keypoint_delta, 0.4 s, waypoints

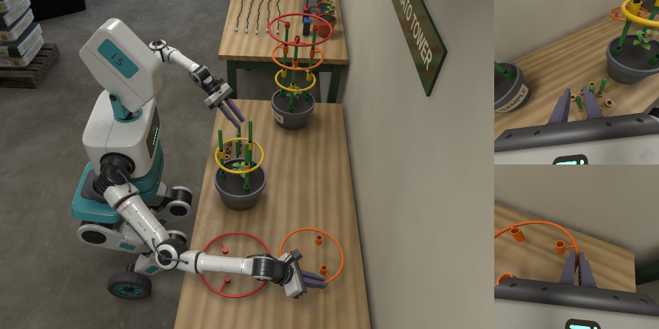R 237 1248 632, 76 64 15, 19 0 -98, 9. L -40 1174 1352, 61 69 -39, -54 0 -84, 30. Base. Camera 1333, 0 73 68, 100 1 0

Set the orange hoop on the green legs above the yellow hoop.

R470370565504500485499500502 L500500500 B500500500
